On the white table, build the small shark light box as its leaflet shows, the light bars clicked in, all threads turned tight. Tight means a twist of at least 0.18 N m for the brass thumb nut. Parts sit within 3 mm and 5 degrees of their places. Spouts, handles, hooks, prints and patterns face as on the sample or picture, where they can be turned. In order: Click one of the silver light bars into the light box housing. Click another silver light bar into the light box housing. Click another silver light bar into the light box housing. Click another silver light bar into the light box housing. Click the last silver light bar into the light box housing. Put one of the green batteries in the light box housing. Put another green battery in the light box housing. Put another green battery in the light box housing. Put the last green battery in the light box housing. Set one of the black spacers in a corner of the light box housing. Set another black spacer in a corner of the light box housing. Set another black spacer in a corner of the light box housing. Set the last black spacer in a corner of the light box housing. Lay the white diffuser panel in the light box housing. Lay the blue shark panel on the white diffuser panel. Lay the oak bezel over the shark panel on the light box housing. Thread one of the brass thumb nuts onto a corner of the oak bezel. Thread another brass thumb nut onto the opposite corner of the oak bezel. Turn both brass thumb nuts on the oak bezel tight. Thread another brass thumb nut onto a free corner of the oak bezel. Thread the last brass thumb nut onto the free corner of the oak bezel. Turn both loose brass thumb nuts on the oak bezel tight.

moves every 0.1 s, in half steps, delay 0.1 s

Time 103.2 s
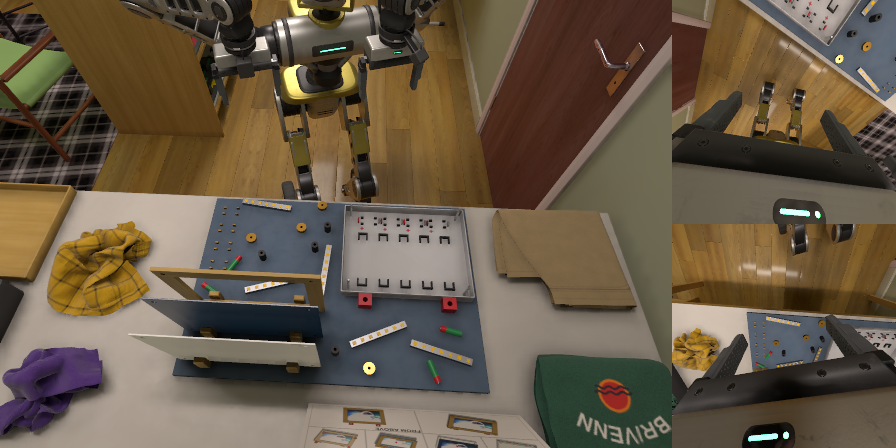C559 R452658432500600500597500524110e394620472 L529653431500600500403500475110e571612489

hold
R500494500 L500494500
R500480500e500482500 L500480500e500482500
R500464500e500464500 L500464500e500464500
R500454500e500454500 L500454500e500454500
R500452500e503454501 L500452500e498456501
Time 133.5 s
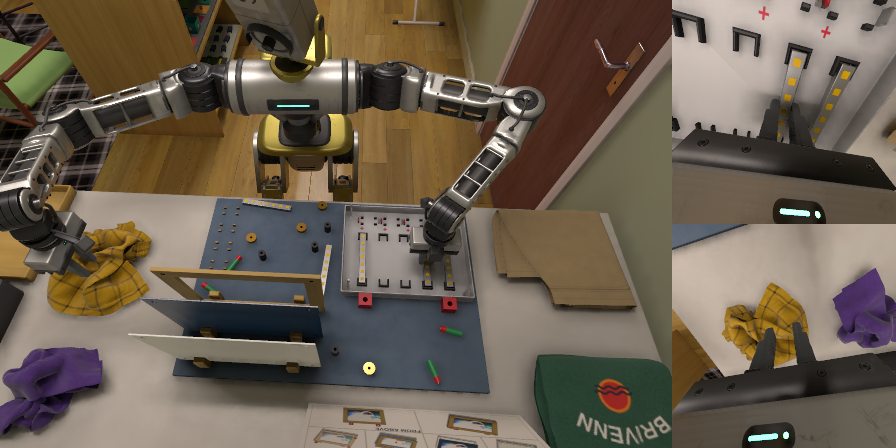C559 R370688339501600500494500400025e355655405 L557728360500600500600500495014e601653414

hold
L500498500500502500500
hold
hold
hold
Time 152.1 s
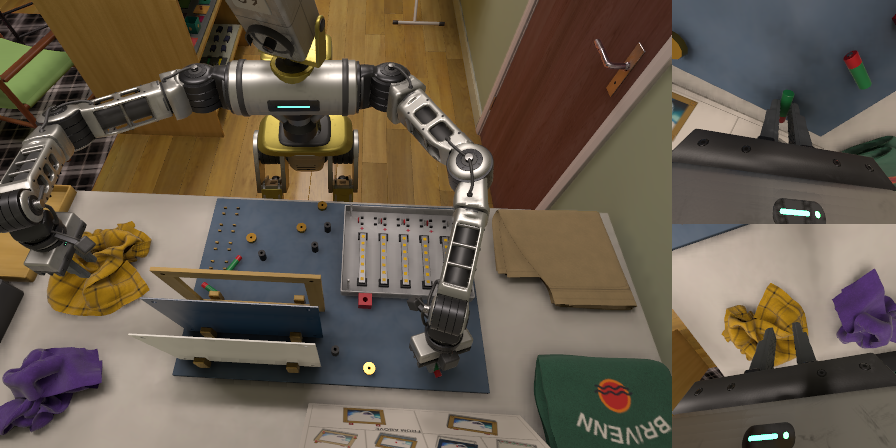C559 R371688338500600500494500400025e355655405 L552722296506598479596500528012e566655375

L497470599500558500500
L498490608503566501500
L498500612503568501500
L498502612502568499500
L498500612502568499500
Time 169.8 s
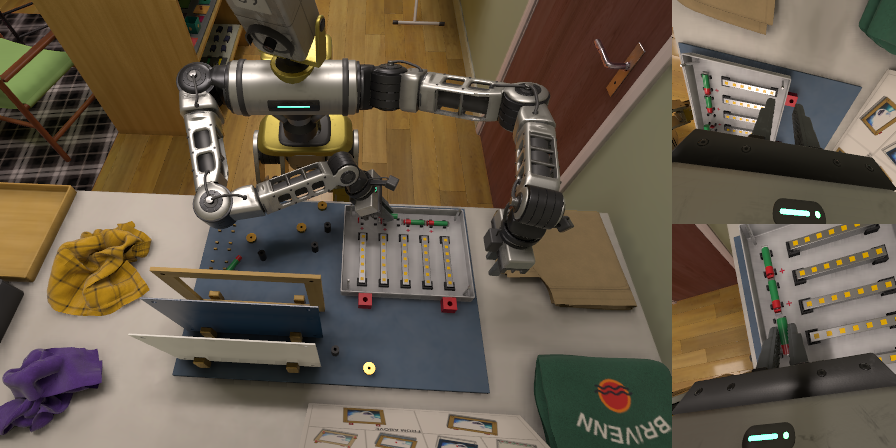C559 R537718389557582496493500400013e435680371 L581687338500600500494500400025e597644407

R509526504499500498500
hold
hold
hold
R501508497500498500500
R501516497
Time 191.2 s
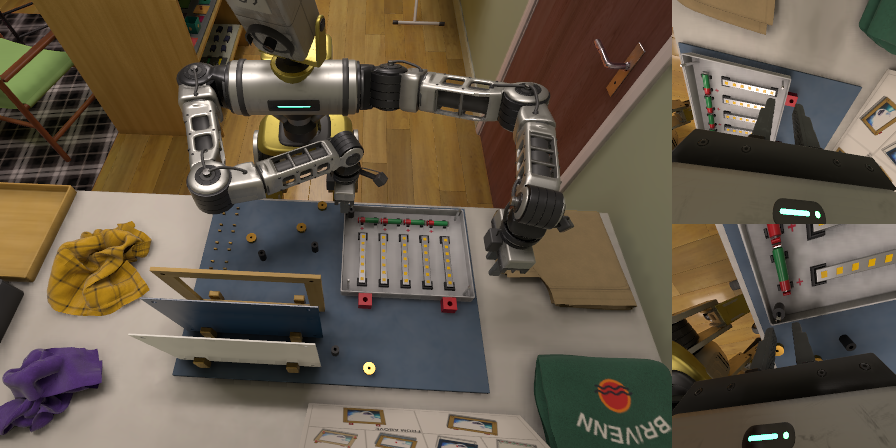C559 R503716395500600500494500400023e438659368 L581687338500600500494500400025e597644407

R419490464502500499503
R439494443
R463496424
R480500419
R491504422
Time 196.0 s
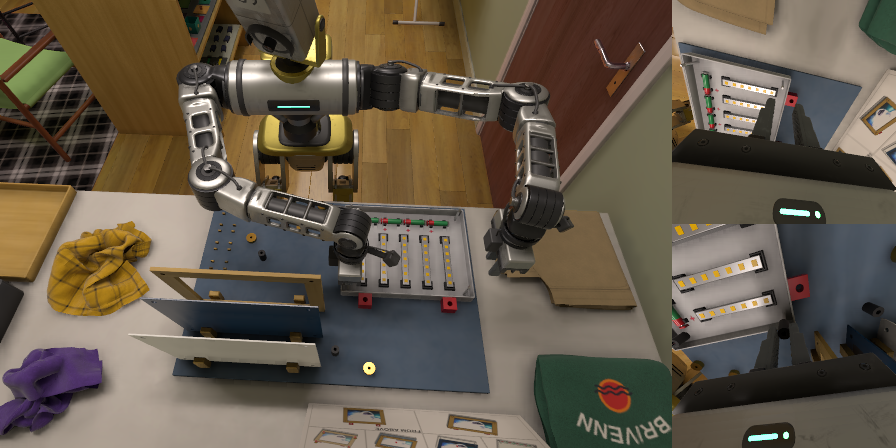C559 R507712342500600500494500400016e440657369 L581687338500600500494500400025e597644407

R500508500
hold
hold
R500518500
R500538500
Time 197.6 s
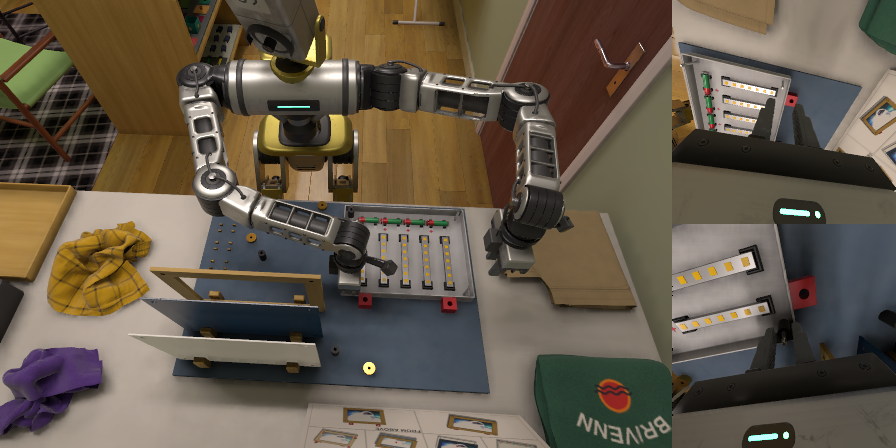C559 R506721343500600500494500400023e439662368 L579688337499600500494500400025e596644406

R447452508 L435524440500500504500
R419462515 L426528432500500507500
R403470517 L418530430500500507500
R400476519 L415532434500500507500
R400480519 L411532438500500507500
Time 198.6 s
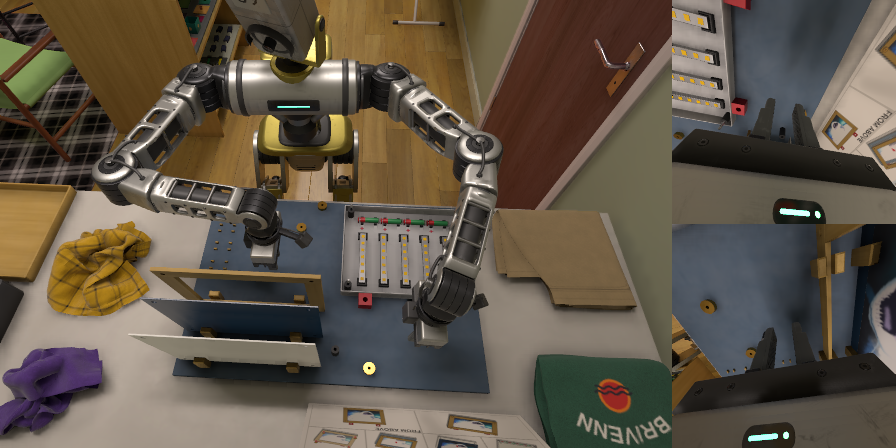C559 R458705351500600500494500400023e390654373 L533704307486599501494501400025e565649375

R400478507 L394530485500500507500
R399478501 L393530491500500507500
R399480497 L398532492500500507500
R399480497 L410532492500500507500
R400480491 L432534495
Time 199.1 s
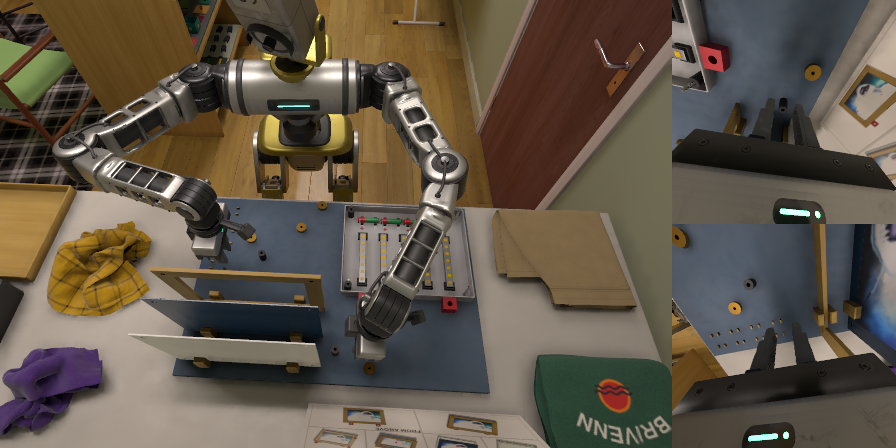C559 R431699352500600500494500400023e369653387 L506712305480598501494500400025e549654368

R399478485 L458532499
R400478479 L481520499
R402480478500502500503
R403480476
R402480474
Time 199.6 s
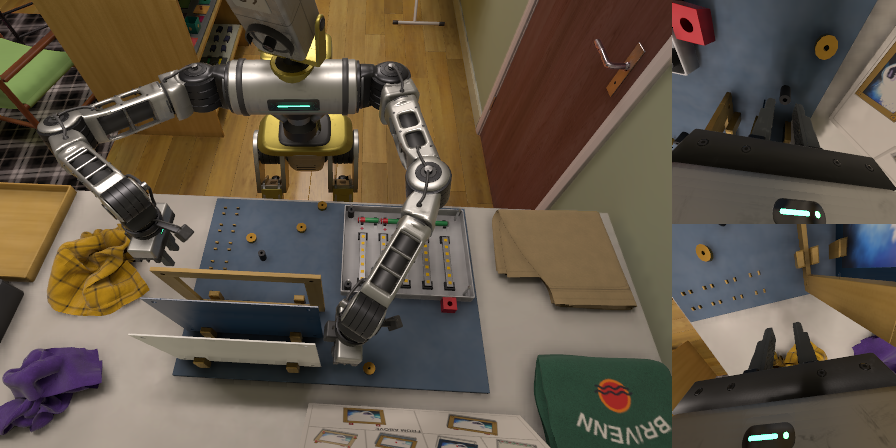C559 R407694347501600500494500400026e359653398 L500717305480598501494500400025e545656367

R402480474
R403480476
R403480476
R407480475e496488509
R424484482
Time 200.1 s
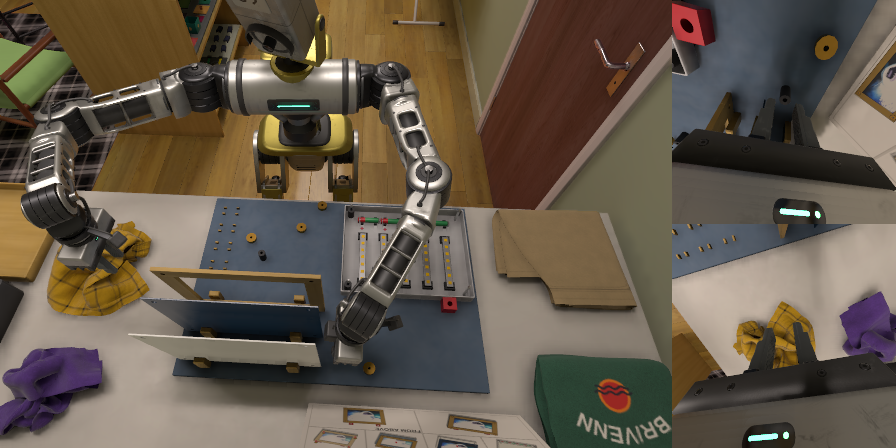C559 R380689341501600501494501400026e355653405 L500716305480598501494500400025e545656367

R446488487
R473494493
hold
hold
R500500500
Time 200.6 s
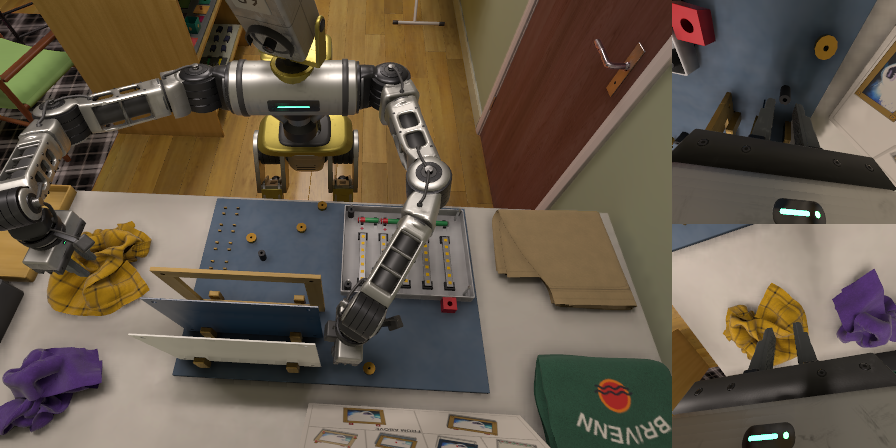C559 R371687339500600500494500400026e355652406 L500716305480598501494500400025e545657367

L500502500
L497514499
L494528497501498502500
L494532497
L495526499
L497516502
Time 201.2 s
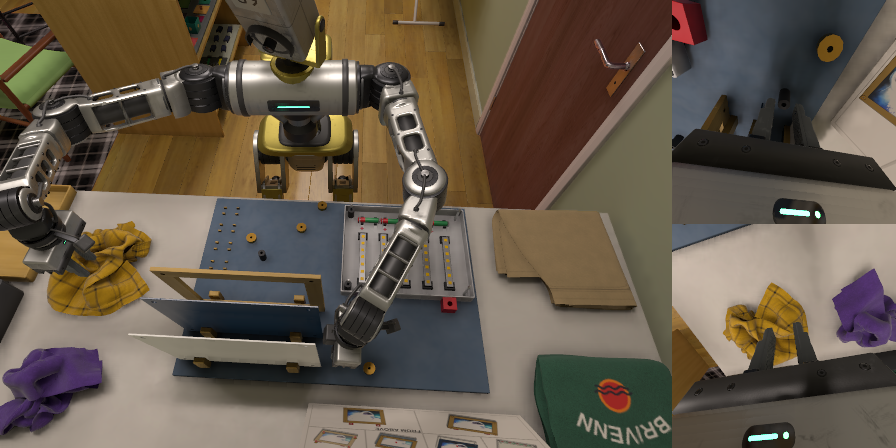C559 R371687339500600500494500400026e355652406 L499722304479598501495500400025e543660367

L498508501
hold
hold
L500500500500500500474
hold
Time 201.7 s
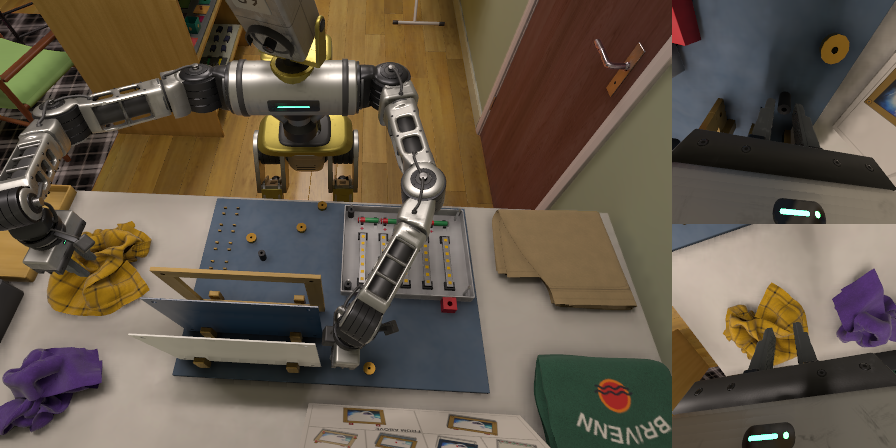C559 R371687339500600500494500400026e355652406 L499724304479598501495500400025e543660367

hold
hold
L502494499
L509472499
L522448501
L551440505
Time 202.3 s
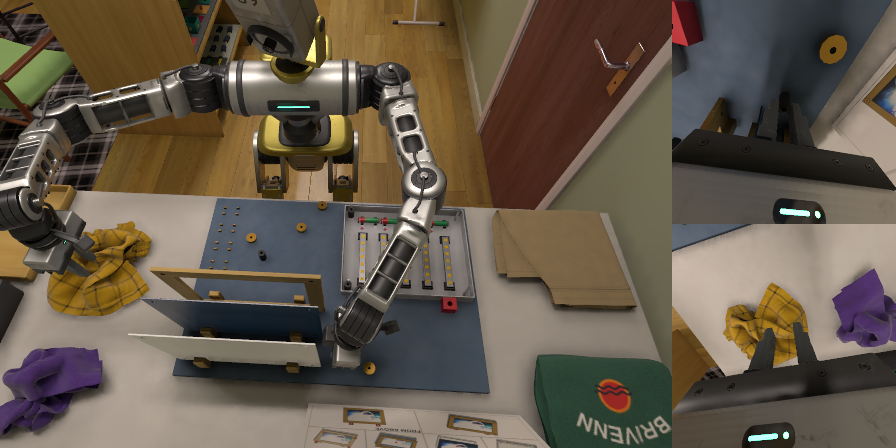C559 R371687339500600500494500400026e354652406 L499721304479598501495500400016e544659367

L579448509
L599468514e574474524
L605484518
L608494518
L610496517
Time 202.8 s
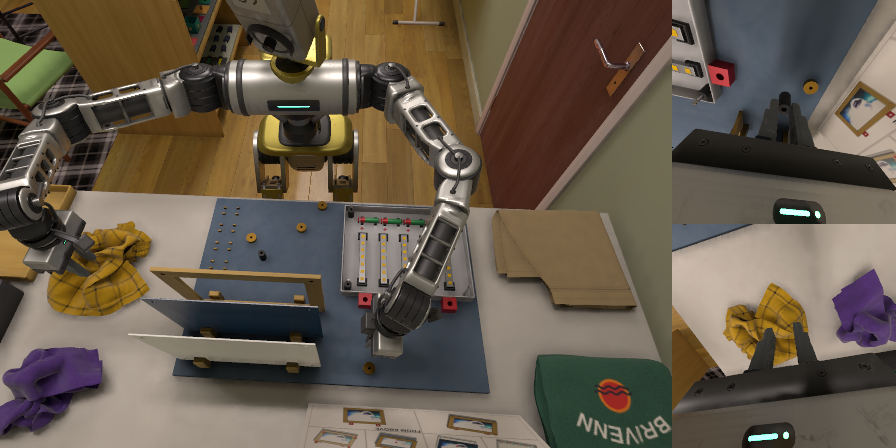C559 R371687339500600500494500400026e354651406 L520710307479598501495500400016e561652372

L610496517
L608494518
L606494524
L605494529
L600494541
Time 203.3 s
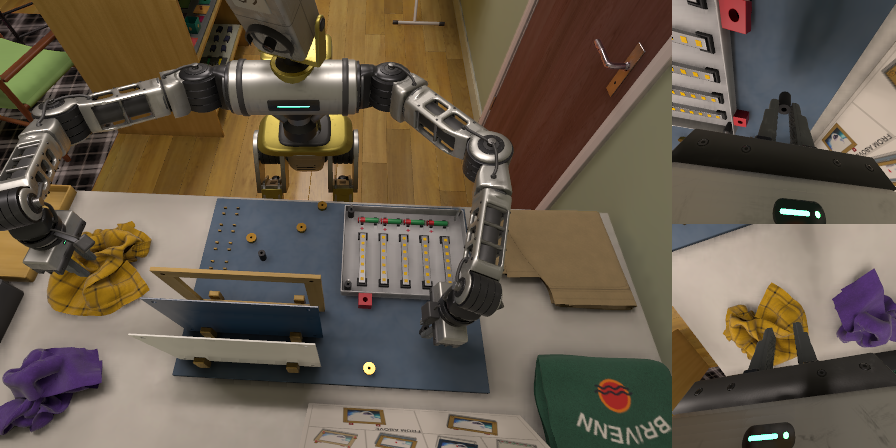C559 R371687339500600500494500400026e354651406 L549709312479598501495500400016e577652382

L592494555
L579492572
L565492587
L547494597e560496595
L533494604
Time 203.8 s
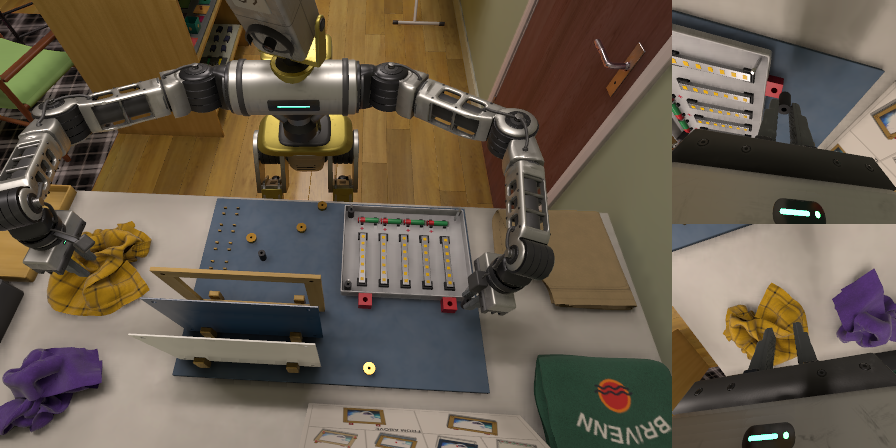C559 R371687339500600500494500400026e354651406 L573707329479598501495500400016e593653400

L518494607
L510494608
L506494610
L504494611
L504494611
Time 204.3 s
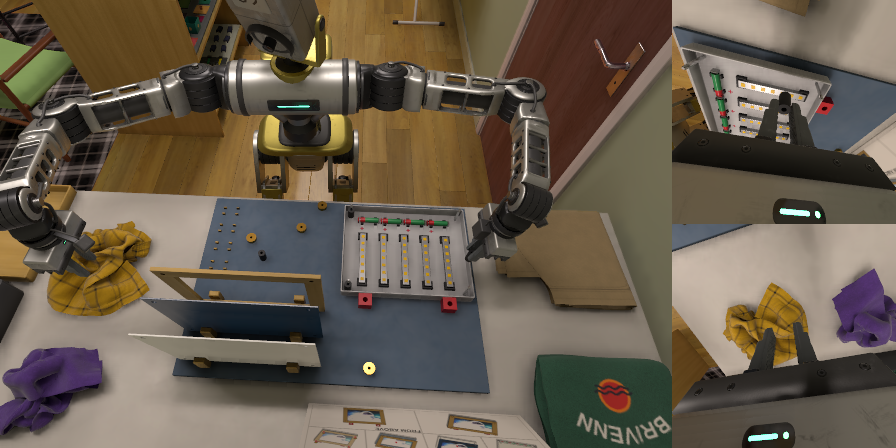C559 R371687339500600500494501400026e354651406 L578705357479598501495500400016e605656427

L505494608
L506496605e492532602
L505502599e485534594
L503512572
L503520545
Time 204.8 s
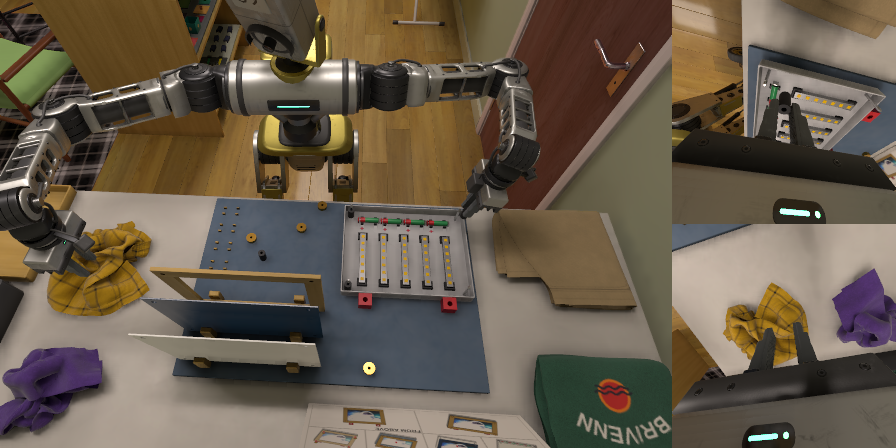C559 R371687339500600500494500400026e354651406 L580705388479598501495500400016e603665458

L502516520
hold
hold
L500500500
hold
L500504500
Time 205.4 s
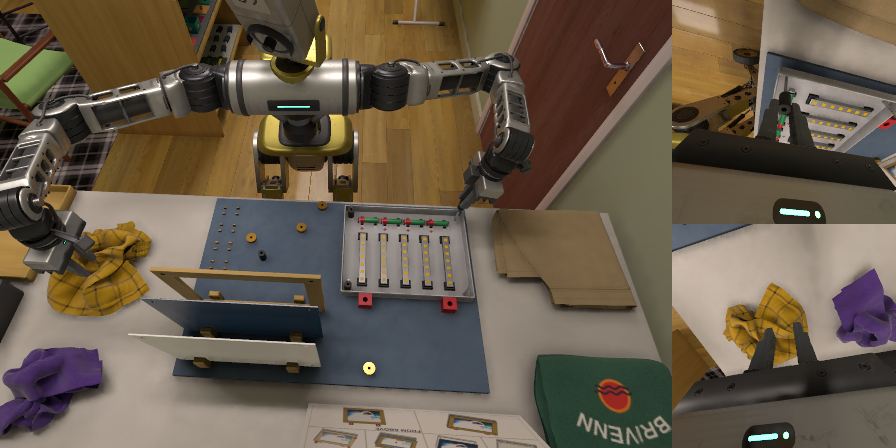C559 R371687339500600500494500400026e354651406 L580707392479598501495500400016e603665461

L500510500499500498500
L500512500
L500512500
L500512500
L500512500
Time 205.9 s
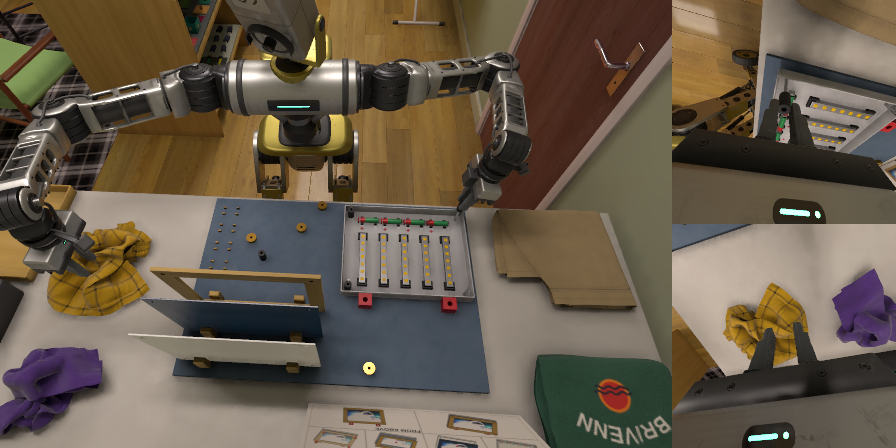C559 R371687339500600500494500400026e354651406 L580710392479598501495500400016e602665462

L500510500
L500510500
L500510500
hold
hold
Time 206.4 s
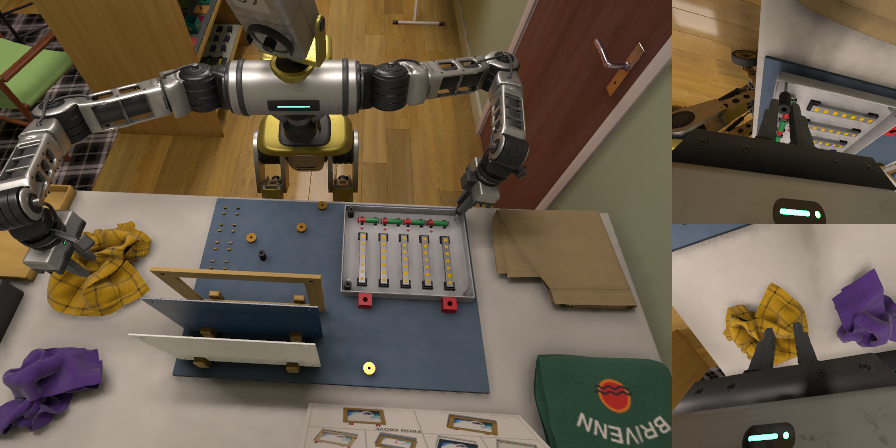C559 R371687339500600500494500400026e354651406 L580713392479598501495500400016e602665462

hold
L500518500
L500536500
L500542500
L500536500e499506498
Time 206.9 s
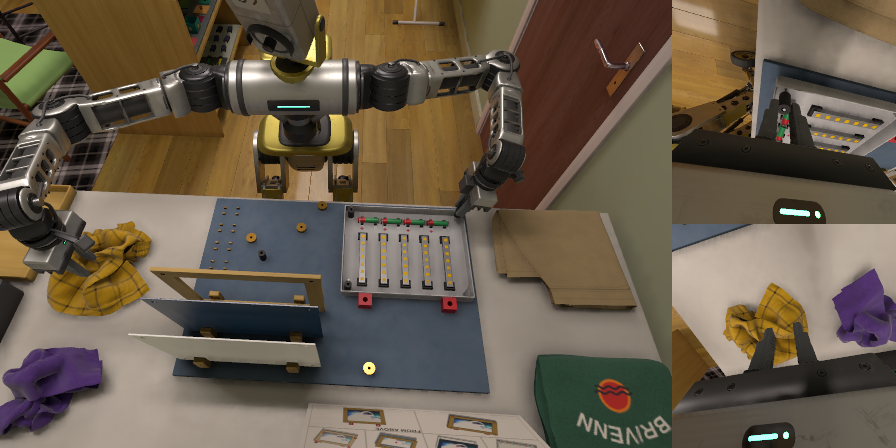C559 R371687339500600500494500400026e354651406 L580718392479598501495500400016e602664462

L500522500
L500508500500500500510
L501502502500500500507
hold
L500500500
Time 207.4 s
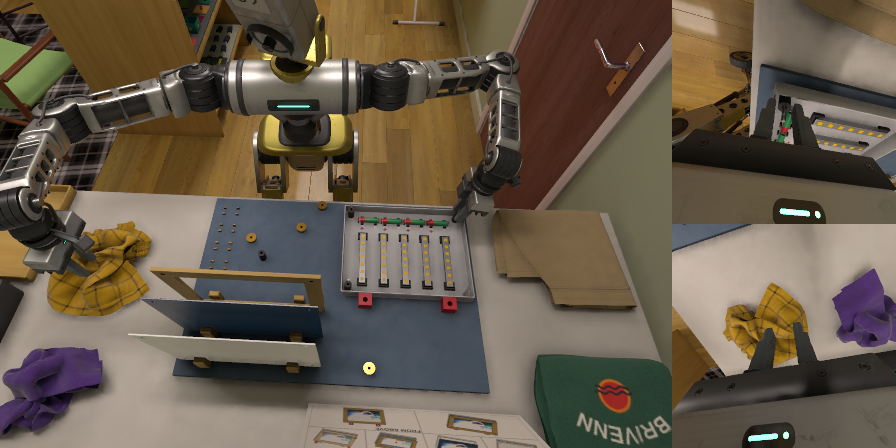C559 R371687339500600500494500400026e354651406 L580722392479598501495500400023e602665462

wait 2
L489480497
L474462492
L443466485501498497500
L412480480501494495500
L399492478501494495500
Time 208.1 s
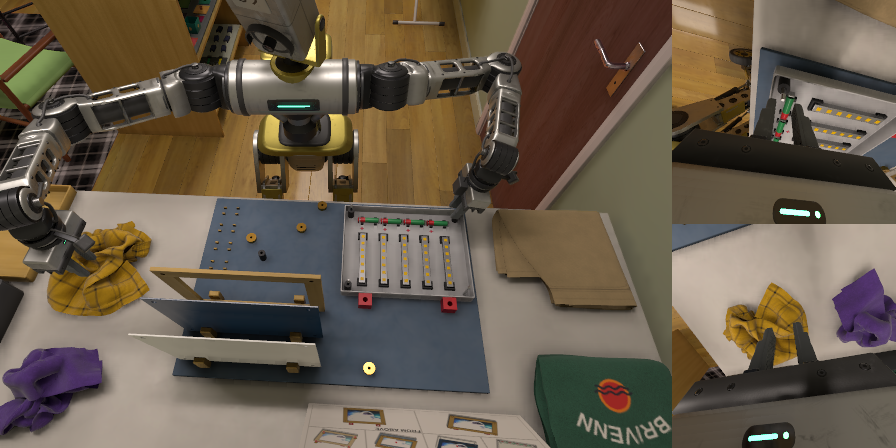C559 R371687339500600500494500400026e354651406 L571716390481598501496500400023e604663456

L396496477500494496500
L396498477500494496500
L395498478501494497500
L396498477501494497500
L397498479500492496500e473468370
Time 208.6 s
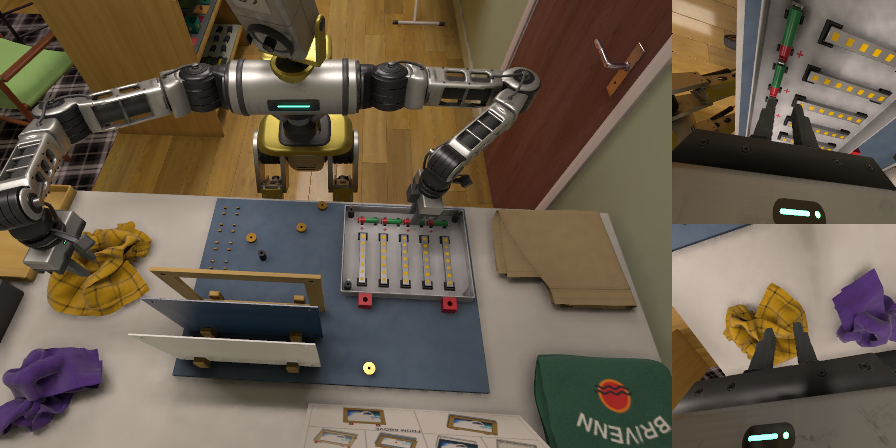C559 R371687339500600500494500400026e354651406 L546715384485599501501501400023e606658434

L396498477500492496500e456462364
L396498477500494496503
L395498478501494497500
L396498477501494497500
L396498477501494497500
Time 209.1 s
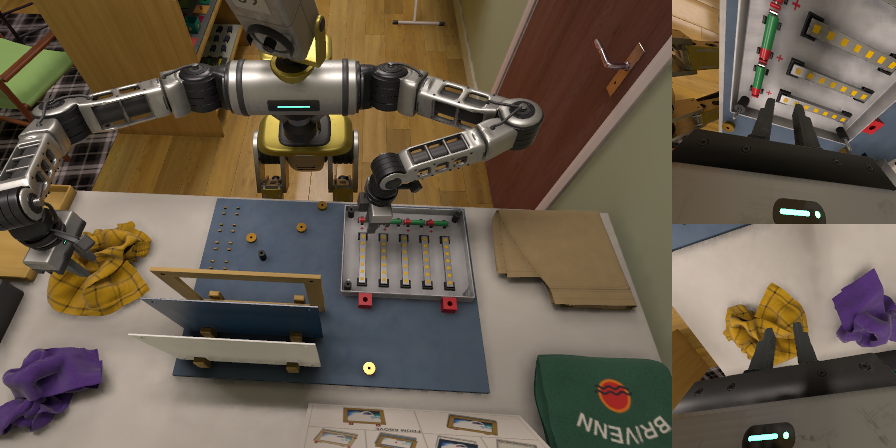C559 R371687339500600500494500400026e354651406 L518714378490600501507501400026e592650398

L396498480500494496500e398478409
L396496480500494496500
L396496477500494496500
L396498477499494498500
L397498479498494497500
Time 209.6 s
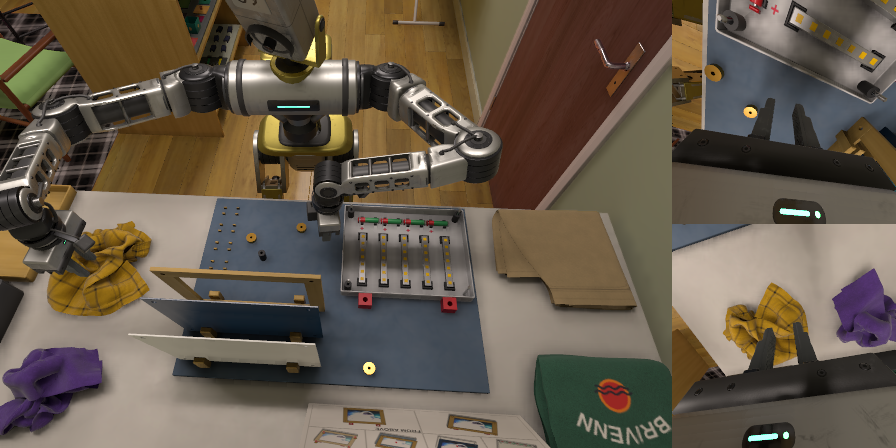C559 R371687339500600500494500400026e354651406 L490713372495600501513501401026e564645375

L397498479500496496500
L397498479500496496500
L402502478500494496500
L410504481498494497500
L434514485499496498500
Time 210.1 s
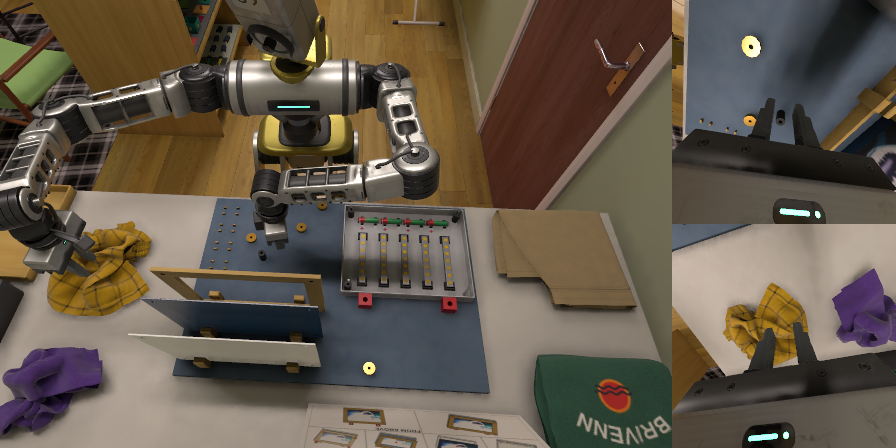C559 R371687339500600500494500400026e354651406 L463713367499600500518501402026e534646367

L460522491
L483516494
hold
L500500500
hold
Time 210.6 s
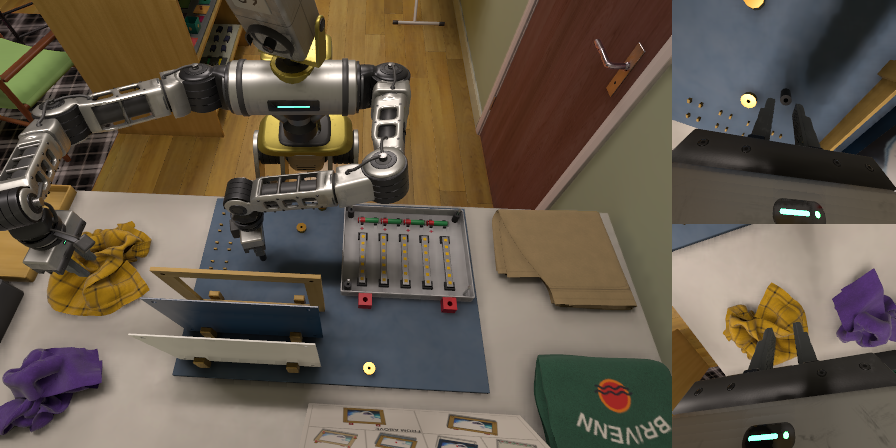C559 R371687339500600500494500400026e354651406 L452716365500600500520500402026e523649367

L502502499
L502514496
L502528496
L501532497
L499526498
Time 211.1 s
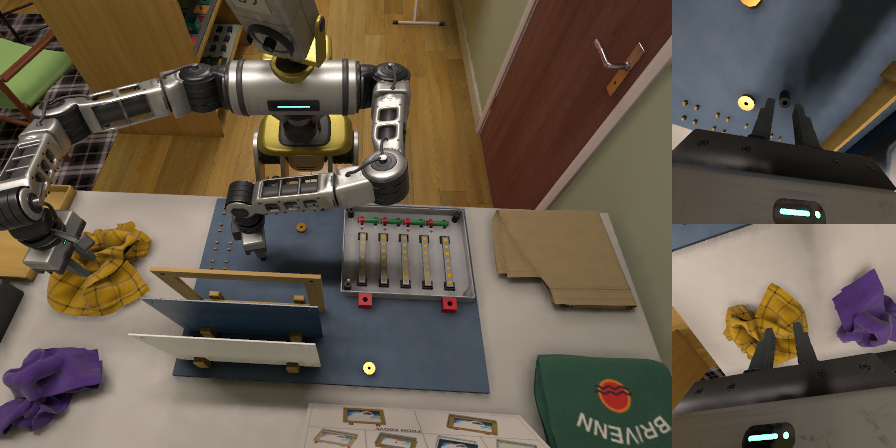C559 R371687339500600500494500400026e354651406 L453720364500600500520500402026e523651367

L500516500
L500508500
L500504500
hold
hold
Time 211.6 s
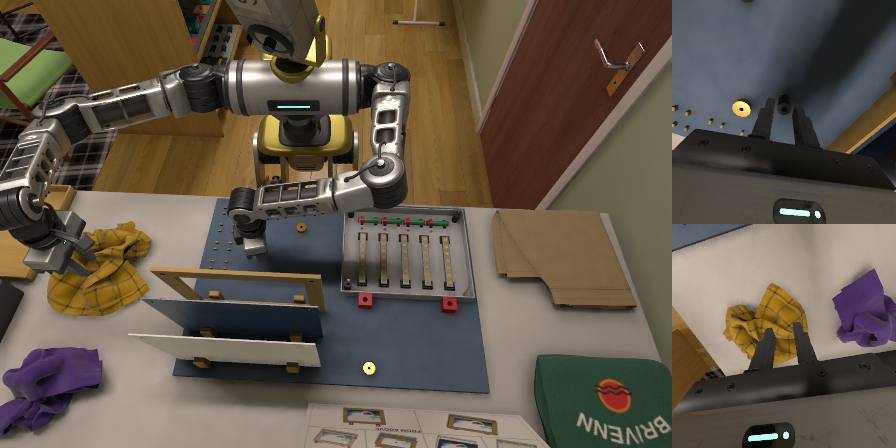C559 R371687339500600500494500400026e354651406 L453724364500600500520500402026e523653367

L500498500500498500474
hold
hold
hold
L502496499
L504474500
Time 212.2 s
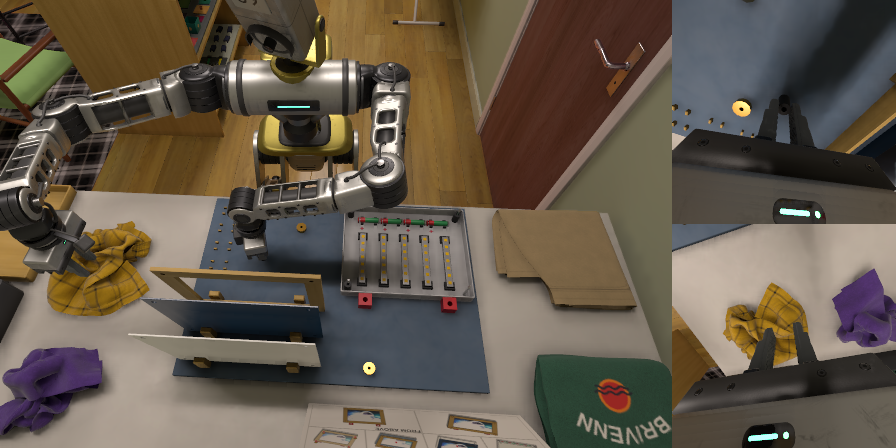C559 R371687339500600500494500400026e354651406 L453723364500600500521500402016e523653367

L511450498e515464503
L540440493
L570446485
L593466481
L602484480
